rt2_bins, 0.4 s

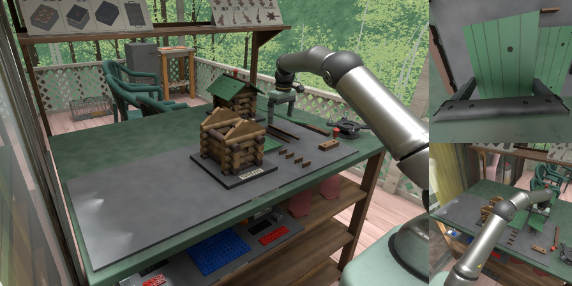R 695 -189 86, 0 0 -100, -4 100 0, 109. Camera -55 643 504, 75 -50 -44, -55 -83 0

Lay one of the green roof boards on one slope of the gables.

0 122 158 169 131 133 178 9
